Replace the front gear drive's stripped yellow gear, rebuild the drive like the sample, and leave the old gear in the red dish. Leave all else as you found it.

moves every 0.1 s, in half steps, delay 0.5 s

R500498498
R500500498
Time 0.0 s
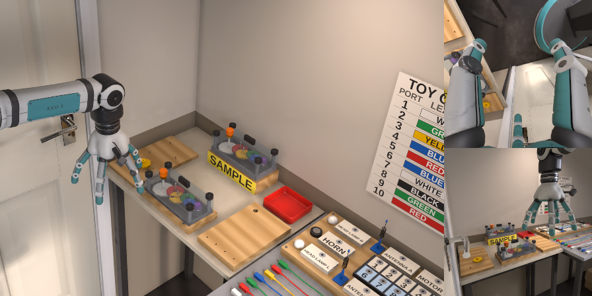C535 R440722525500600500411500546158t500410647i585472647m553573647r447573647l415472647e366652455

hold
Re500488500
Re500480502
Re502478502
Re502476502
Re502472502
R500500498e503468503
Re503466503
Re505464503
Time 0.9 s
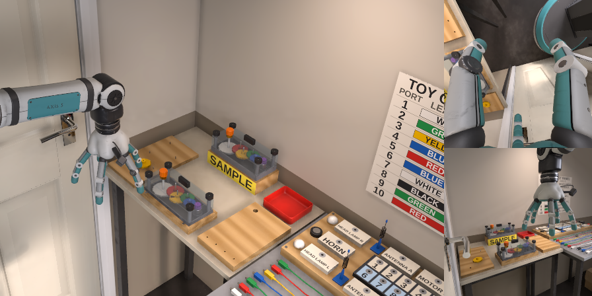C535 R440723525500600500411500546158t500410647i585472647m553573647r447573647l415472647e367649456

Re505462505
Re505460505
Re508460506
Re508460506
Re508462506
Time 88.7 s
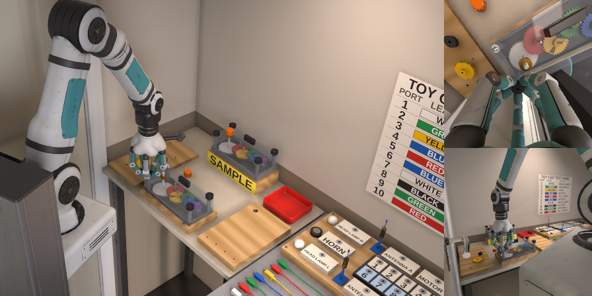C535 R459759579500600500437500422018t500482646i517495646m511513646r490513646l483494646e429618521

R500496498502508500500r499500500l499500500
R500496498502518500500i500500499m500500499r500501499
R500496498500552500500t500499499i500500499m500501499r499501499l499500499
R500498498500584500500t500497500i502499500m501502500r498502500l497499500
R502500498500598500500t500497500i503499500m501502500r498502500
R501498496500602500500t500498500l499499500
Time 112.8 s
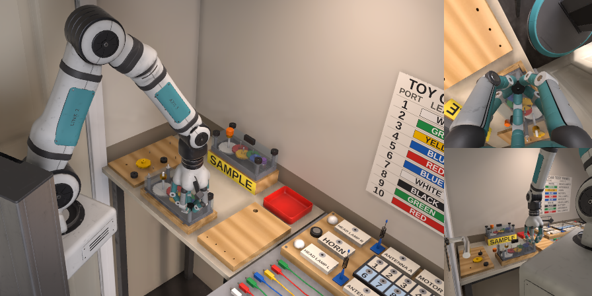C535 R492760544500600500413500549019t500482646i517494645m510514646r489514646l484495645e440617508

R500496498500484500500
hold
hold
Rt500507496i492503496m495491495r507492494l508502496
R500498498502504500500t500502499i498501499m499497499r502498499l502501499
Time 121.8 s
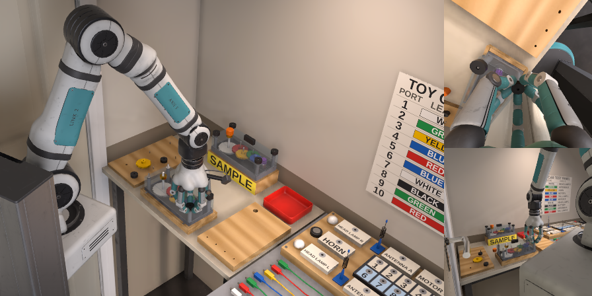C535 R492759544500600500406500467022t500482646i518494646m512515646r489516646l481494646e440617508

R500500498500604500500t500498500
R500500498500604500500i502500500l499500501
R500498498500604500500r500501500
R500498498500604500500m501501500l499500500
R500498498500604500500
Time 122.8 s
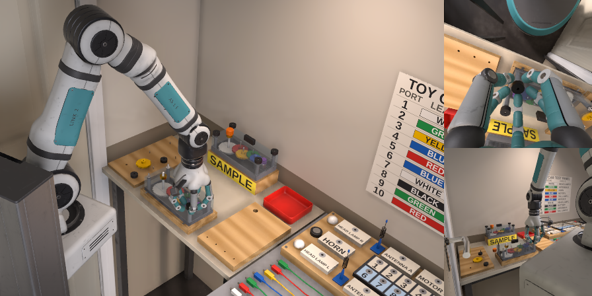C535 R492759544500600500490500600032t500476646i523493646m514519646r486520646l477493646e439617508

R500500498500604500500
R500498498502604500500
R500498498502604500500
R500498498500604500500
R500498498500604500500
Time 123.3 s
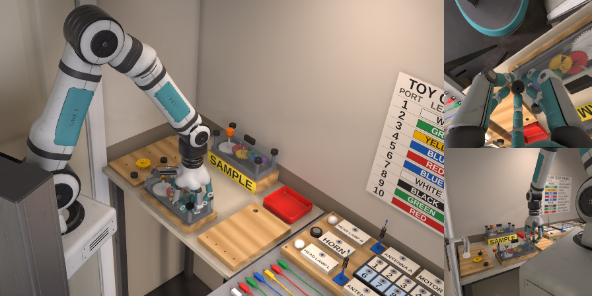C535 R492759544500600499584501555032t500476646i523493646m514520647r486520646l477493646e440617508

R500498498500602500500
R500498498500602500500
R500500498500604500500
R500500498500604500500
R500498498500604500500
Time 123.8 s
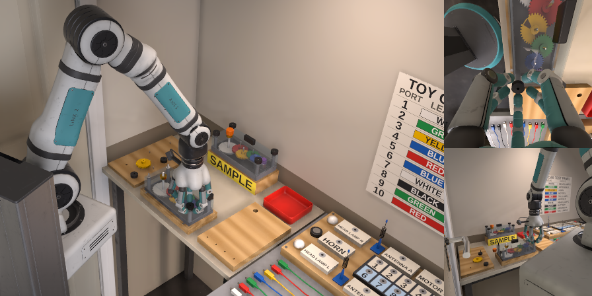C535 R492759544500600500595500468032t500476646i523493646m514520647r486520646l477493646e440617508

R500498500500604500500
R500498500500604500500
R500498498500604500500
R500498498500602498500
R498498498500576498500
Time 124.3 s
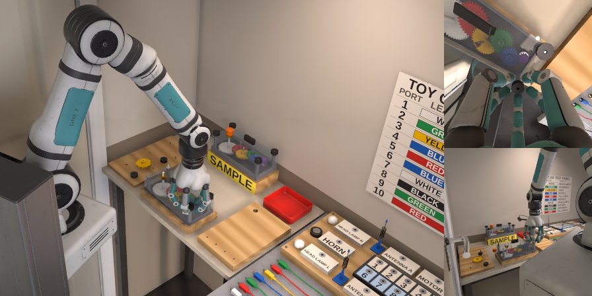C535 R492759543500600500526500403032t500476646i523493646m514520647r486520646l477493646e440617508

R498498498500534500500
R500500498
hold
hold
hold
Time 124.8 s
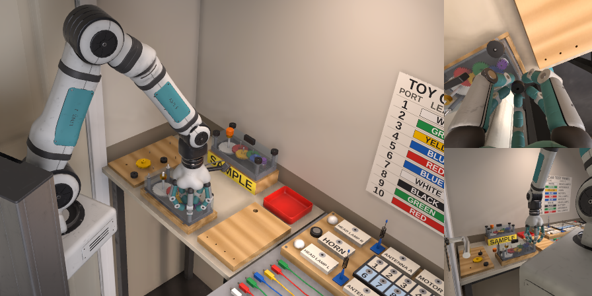C535 R492759544500600500432500427032t500476646i523493646m514520647r486520646l477493646e439617508

R500498498500498500500t500501501i499500501m499497500r500499501l501500501
R500500498500496500500t500504501i496501501m497495500r502497501l504501501
R500500500500494500500i496501500r503496500l504501500
R500500500500490500500t500506500i494502500m496495500r504495500l506502500
R500500498500486500500t500502499i498500499m499498499r501498499l502501499
R500500498502478500500t500504498i494502497m496495497r503495497l506502497
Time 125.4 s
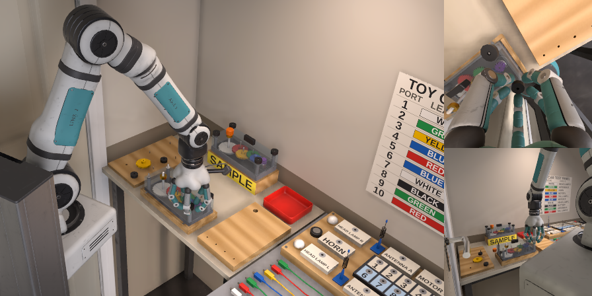C535 R492759544500600500430500429032t500476646i523493646m514520647r486520646l477493646e439617508

R500500498502448500500t500507495i491503494m494491493r506492494l510503494
R500498498500416500500i491503495m494490494
R500498498500402500500t500508496i491503495m494490494r507492495l510504495
R500496498500400500500i490503495m494489494r507492495l511505494
R500496498500398500500t500510495i488503493m493487492r508490493l512505493
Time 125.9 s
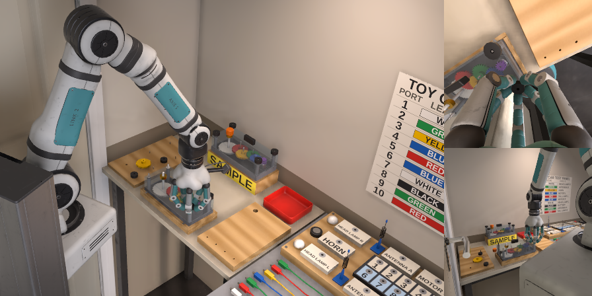C535 R492759544500600500439500421022t500481647i518494646m511515647r488515646l482494646e440617508

R500498500500398500500
R500498498500400500500
R500496498500400500500i488504494
R500496498500398500500
R500496498500398500500
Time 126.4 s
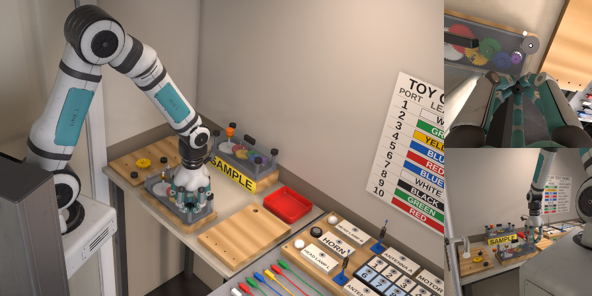C535 R492760544500600500514500401019t500482646i516495645m510515646r490514645l484494646e440617508

R500496498500396500500
R500496498500394500500
R500498498500394500500
R500498498500394500500
R500496498500396500500
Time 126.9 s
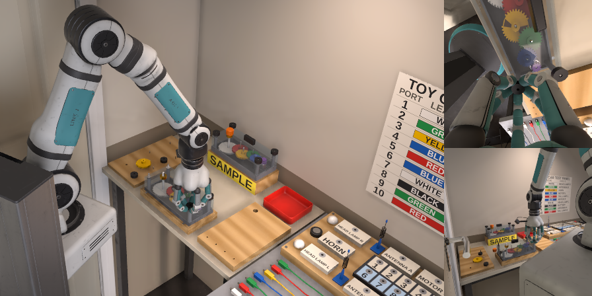C535 R492760544500600500593500464019t500482646i516495645m510515646r490514645l484494645e440617508

R500496498500396500500m494486492r507490494l511505493
R500496498500396500500
R500496498500398500500
R500496498500400500500
R500496498500400500500
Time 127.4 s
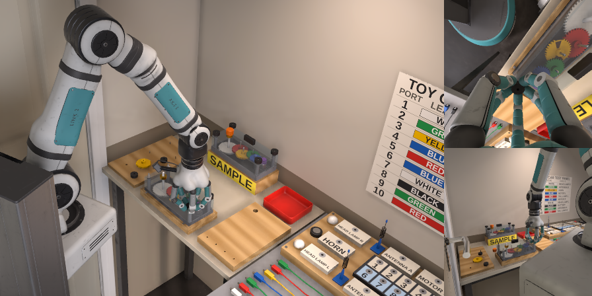C535 R492760544500600500580500560019t500482646i516495645m510515646r490514645l484494645e440617508

R500498498500398500500
R500498498500398500500
R500496498500400498500
R500496498500400498500
R500496498500398500500
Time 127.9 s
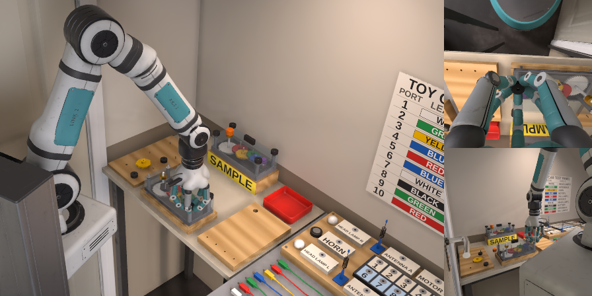C535 R492759544500600500495500600019t500482646i516495645m510514646r490514645l484495645e440617508

R500496498500398500500
R500496498500400500500
R500496498500400500500
R500496498500400500500
R500496498502418500500
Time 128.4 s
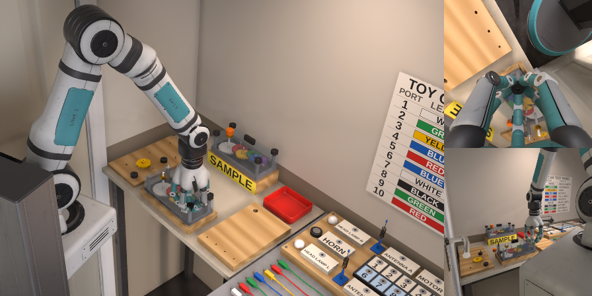C535 R492759544500600500415500552019t500482646i516495645m510514646r490514645l484495645e440617508

R500496498502458500500
hold
Rt500506497i492503495m497490495r504494496l506503497
hold
hold
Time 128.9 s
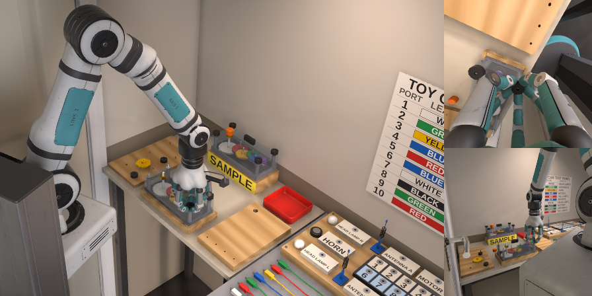C535 R492759544500600500406500465019t500482646i516494645m510514646r490514645l484495645e439617508

R500498498500502500500t500506497i493503496m497492496r503495497l506503497
R500498498500504500500t500502499i497501499m499497499r501498499l502501499
R500498498500506500500t500499500i501500500m500501500r500500501l500499500
R500496500500514500500r500501500l499500500
R500496500500548500500t500499500i501500500m500500499l499500500
R500498498500584500500m501500499r499500499
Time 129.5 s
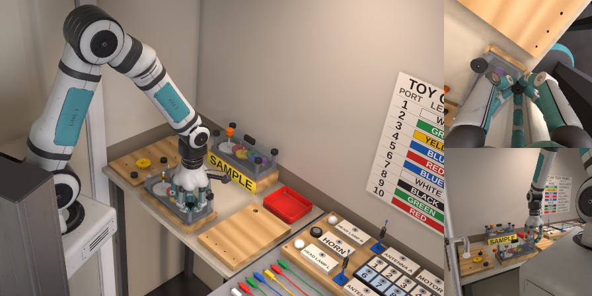C535 R492759544500600500408500461020t500482646i516494645m511514646r490515646l483495646e439617508

R500498498500598500500t500497500i502500500m502502500r498501500l497499500
R498498498500600500500i503500500m502503500r497502500
R498498500500602500500m501502500r498502500
R500500498500602500500t500498500m501502500l498499500
R500500498500600500500i502499500r499501500
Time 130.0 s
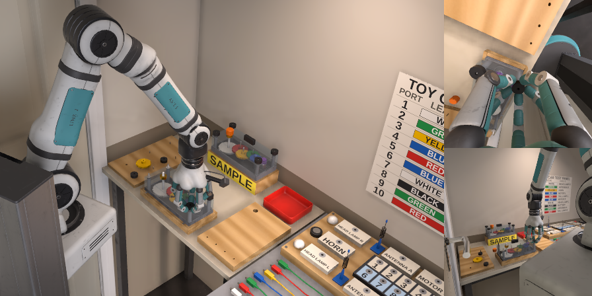C535 R492759544500600500400500497023t500480646i518493646m512516646r489517646l481495646e439617508

R500498498500600500500l498499500
R500498498500602500500i502499501r499501501
R500498498500602500500l499499501
R500498498500600500500m500501501
R500498500500600500500t500499500
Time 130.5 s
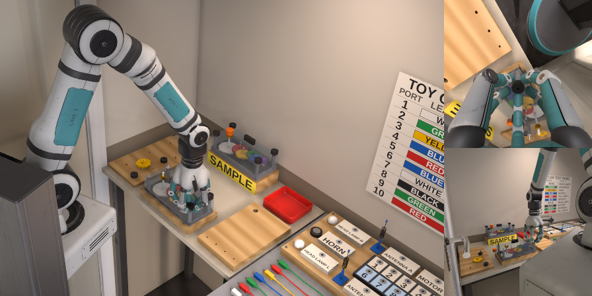C535 R492759544500600500434500575030t500477646i521493646m514518646r487518646l479493646e439617508

R500498500502600500500m500501500
R500498498502602500500
R500498498500602500500
R500498498500600500500
R500498498500600500500
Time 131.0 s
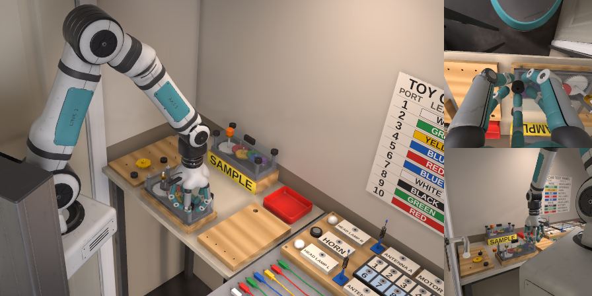C535 R492759544500600499524501597032t500476646i523492647m514519647r486520647l477492647e439617508

R500498498500602500500
R500500498500602500500
R500500498502600500500
R500498498502594500500
R500498498500558500500
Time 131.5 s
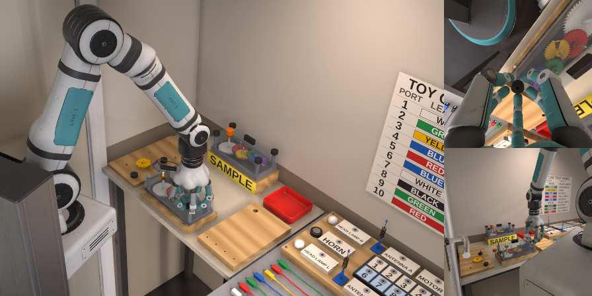C535 R492759544500600499596500526033t500475646i523492647m514520646r486520647l477492647e439617508

R500498498500520500500
hold
hold
R500500500500496500500t500501500i498501500m500499500r501498500l502501500
R500500500500494500500t500504500i495502500m498496500r503496500l505502500
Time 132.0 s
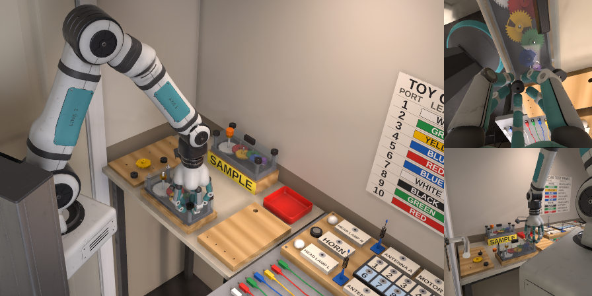C535 R492759544500600500586500448033t500475646i523492647m514520646r486520647l477492647e439617508

R500500498500494500500r503496500l505502500
R500500498500492500500t500504501i495502500m497496501r504495500l506502500
R500500498500486500500t500504500i495502499m497496500
R500500498500478500500t500505500i497501500r501499499
R500500498500448500500t500502499i495501498m497497498r503496497l505502497
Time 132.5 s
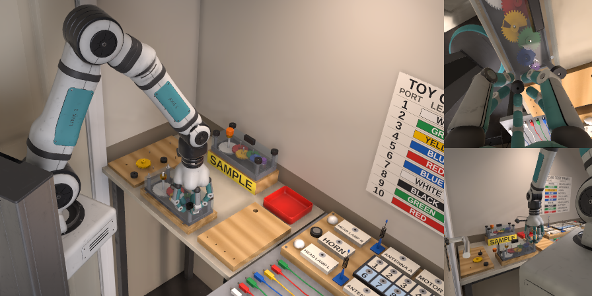C535 R492759544500600500585500447032t500476646i522493647m514520646r486519647l478492647e439617508

R500500498500416500500t500505497i491502495m495493495r507492494l510504494
R500500498500400500500t500507495i488503493m493490493r509489493l513505492
R500500500500396500500t500508495i487504492m493490493r509488492l513505492
R500498500500394500500t500509495i486504492m493489493r509487492l514506492
R500498498500394500500
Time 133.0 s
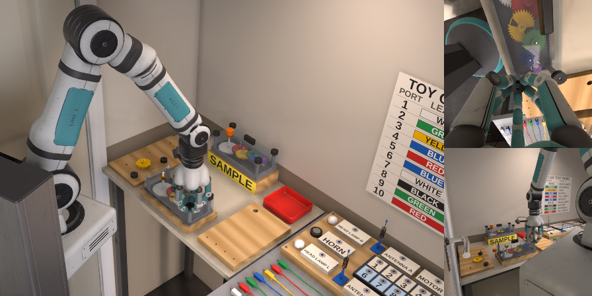C535 R492759544500600500592500461022t500481647i518495647m511515647r488515647l483494648e439617508

R500498498500396500500
R500498498500398500500r509488492
R500498498500398500500
R500498498500398500500
R500498498500398500500
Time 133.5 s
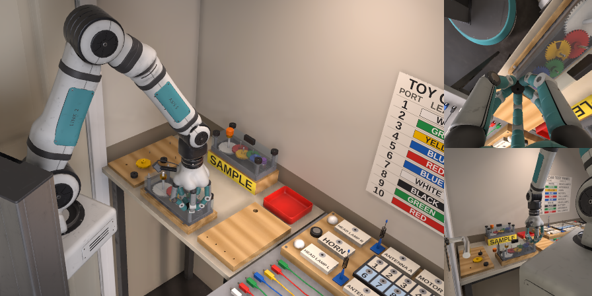C535 R492759544500600500578500562019t500482646i516495646m510514646r490514646l484494646e439617508

R500498498500400500500
R500498498500400500500
R500498500500400500500
R500498500500400500500
R500498498500398500500
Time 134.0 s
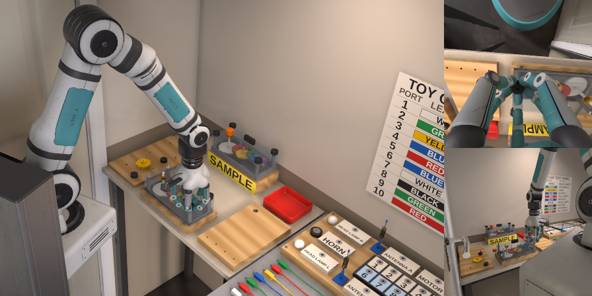C535 R492759544500600500502500600019t500482646i516495646m510514646r490514646l484494646e439617508

R500498498500398500500
R500498498500400500500m494489493r507487492l514506491
R500500498500400500500
R500500498500400500500
R500496500500422500500
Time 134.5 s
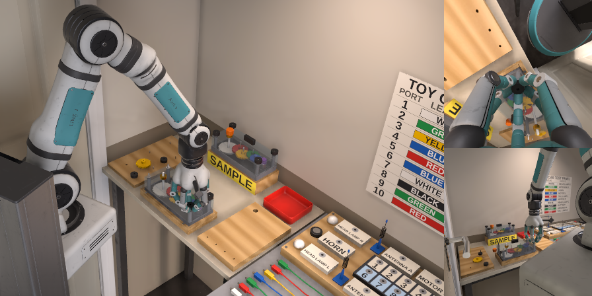C535 R492759544500600500419500559019t500482646i516494646m510514646r490514646l484495646e439617508

R500492500500462500500
R500490498
R500492498t500507496i488505493m495491494r506488493l512505493
R500494498t500505497i490504494m496493496r504490495l510504495
hold
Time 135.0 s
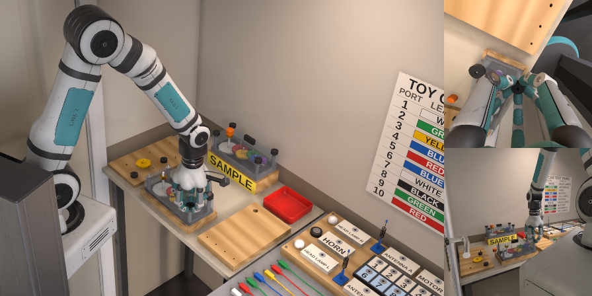C535 R492759544500600500407500464019t500482646i516494646m510514646r490514646l484495646e439617508

hold
Ri490504495r505491495
hold
R500490498
R502476498502502500500
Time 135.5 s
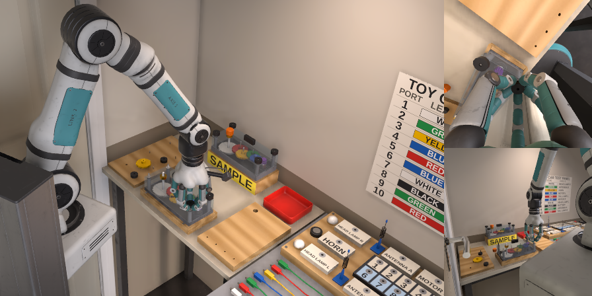C535 R492757544500600500408500460020t500481646i516494646m510514646r489514646l484494646e438616507

R513470495502522500500
R531478491500554500500
R544488488498580500500
R550498485498594500500t500507497i488505493m495491495r506489494l513506493
R550504487500598500500t500509496i486505492m494490494r507488492l514506492
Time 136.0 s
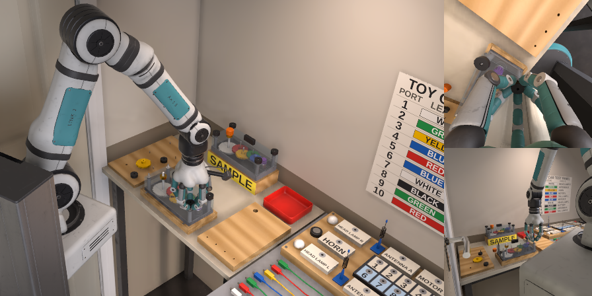C535 R492756544500600500408500461020t500481646i516494646m510514646r489514646l484494646e438616507

R548506487500598500500r508487492
R546508488500598498500
R546512486500600498500l515506491
R546516486500600500500
R544518488500598500500
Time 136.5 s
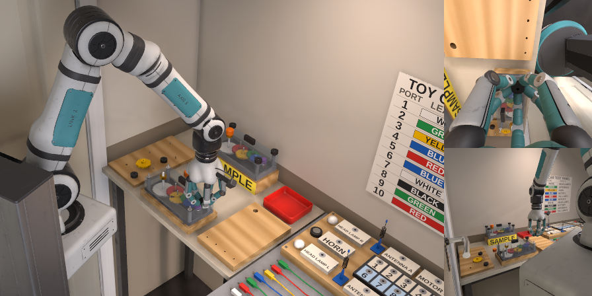C535 R503752541500600500403500525019t500481646i516495646m510514646r489514646l484494646e440617506

R544520488500598498500
R542522486500600498500
R538528487500600500500
R535532490500600500500
R529536492500596498500
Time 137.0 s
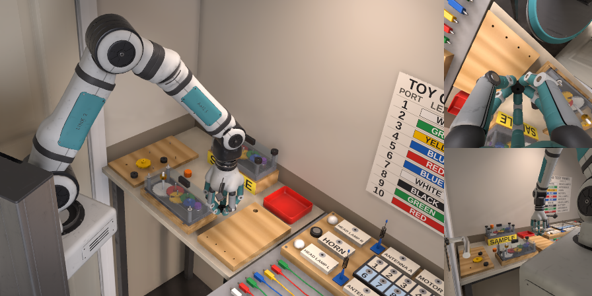C535 R517757538499600500472500596019t500482646i516495646m510514646r490514646l484494646e452622508

R523542493500590498500
R515542495500566500500
R505536497500532500500
R500522498i485506491r507487492
R498508498t500505497i490504494m497494496r504490495l510504494
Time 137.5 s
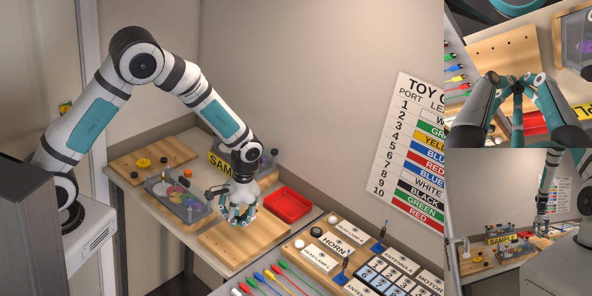C535 R527764535499600500555501584019t500482646i516495646m510514646r490514646l484494646e460628509

hold
Rm497494497
Rt500506497
hold
hold
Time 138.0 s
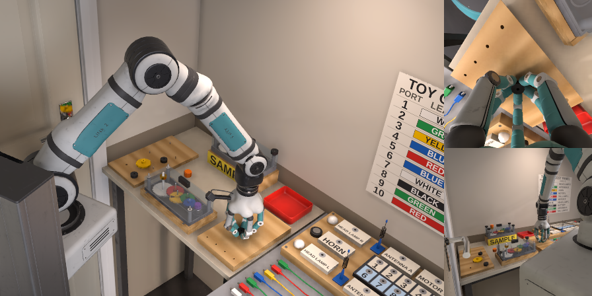C535 R530774534499600499583501556019t500482646i516495646m510514646r489514646l484494646e468634511

R496498501
hold
hold
hold
Rt500503499i495502498m498497499r503495498l505502498
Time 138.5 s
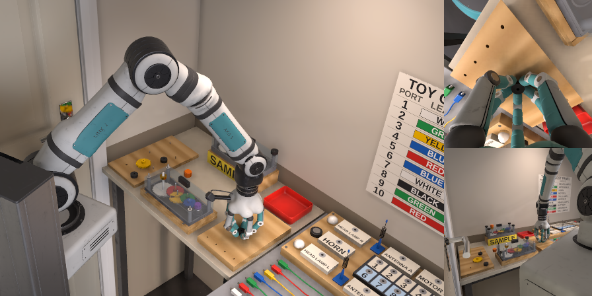C535 R530773534499600499583501556020t500481646i517495646m511514646r489514646l484494646e468634511

Rt500499500i499500500m500499500r500499500l501500500
Ri501500500m500501500r500501500l499500500
Rm501501500r499501500
Rt500500499i501500499l499500499
Rt500499500m501501500r499501500
Rt500496500i504499500m502503500r497503500l496499500
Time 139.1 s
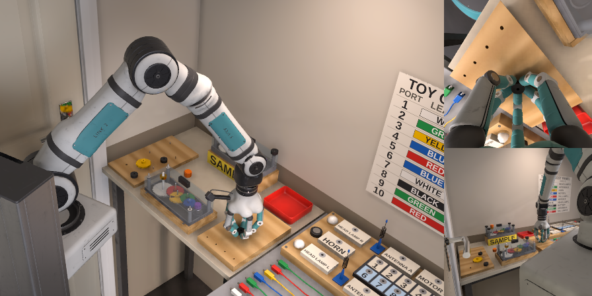C535 R530773535499600499583501556020t500481646i517495646m511515646r489514647l483494647e468634511

Ri503499500r497504500l497499500
Rt500498500r497504500
Rt500501500
Rt500501500r499501500
Rr500499500
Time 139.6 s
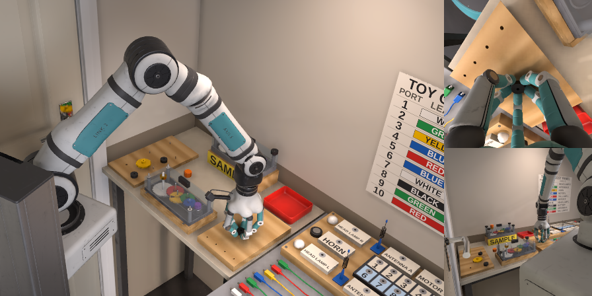C535 R530773535499600499583501556025t500478646i519494646m512516646r488516647l481493646e468634511

R498486498
R498468498502502500500
R495456503502524498500t500499500i501500500m501501500r500501500l498500500
R491454506500560500500i502499500r500502500
R486456511500586500500t500498501i502499501m501501500l498500500
R481462517500596500500m501501500
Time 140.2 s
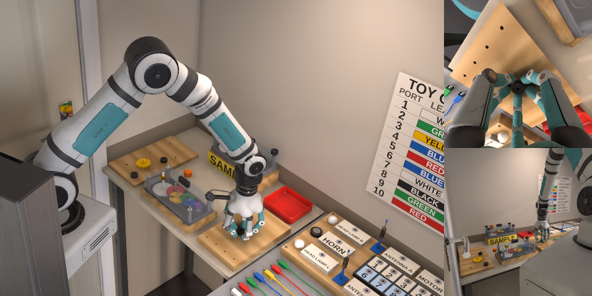C535 R530773535499600499583501556030t500477646i522493646m513518646r485519646l479493646e468634511

R476468520500596500500
R474472522500594500500
R474476522500594500500
R472480523500594500500
R471482525500594500500
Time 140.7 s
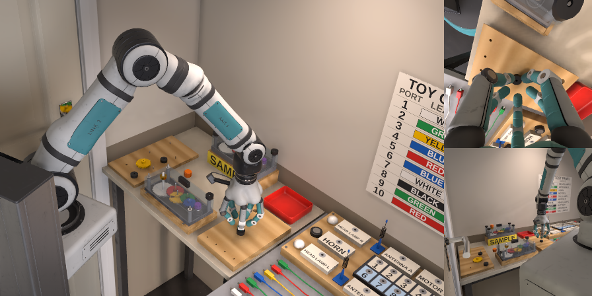C535 R528762537500600500599500510032t500476646i523492646m514519646r486520646l477493646e460627509

R471484525500594500500
R471486525502594500500
R469488525502594500500
R471490525500594500500
R471492527500594500500
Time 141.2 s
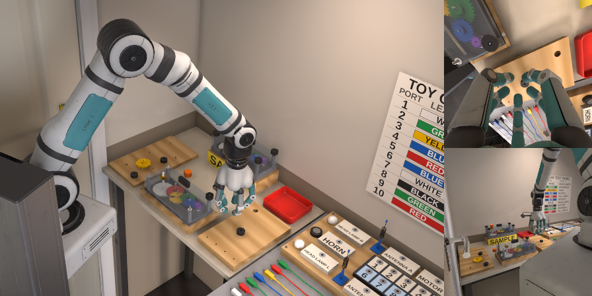C535 R521756543500600499575499434034t500475647i524492647m515520646r485520646l477492646e454624510

R469496527502594500500
R471504525502584500500
R474516520500566502500
R481526515500544502500
R491532506500520500500
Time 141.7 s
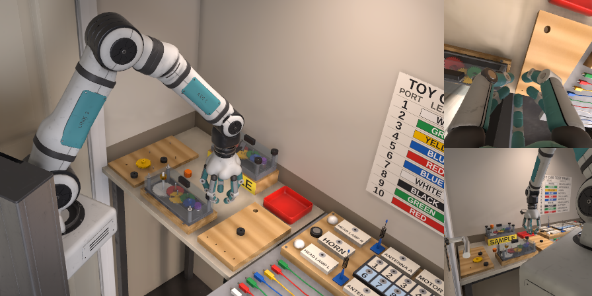C535 R512753551500600499486499401034t500475647i524492647m515520646r485520646l477492646e448621512

R498526500
R500512498
hold
hold
hold
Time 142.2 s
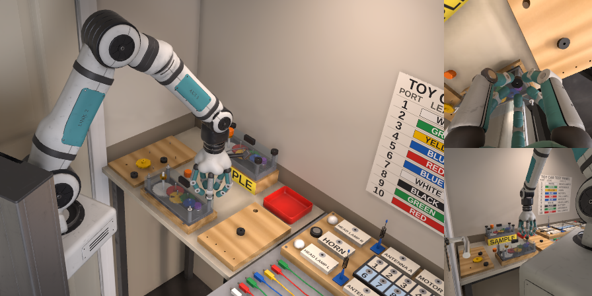C535 R506756557500600500433500426034t500475647i524492647m515520646r485520646l477492646e447622514

Rt500503500i497501500m498498500r501498500l502501500
R500500498500496500500t500505500i495502500m497496500r503496500l504501500
R500500498500492500500t500505500i495502500
R500500498502492500500t500505500i494502500m497496500r503496500l504501500
R499500496502488500500t500505500m497496500r503496500l504501500
R499500496500478500500m501500500l504501500
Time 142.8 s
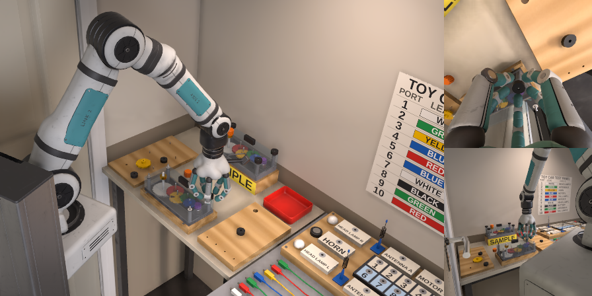C535 R506760557500600500431500427034t500475647i524492647m515520646r485520646l477492646e449623516

R498500498500446500500t500504498i494502497m498496498r503496498l504501498
R498500498500414500500t500507495i489503493m495491494r506492494l509504494
R498500498500402500500t500510493i484504490m491487491r509490491l512506492
R500498498500400500500i485503491r509490492
R500498498500400500500
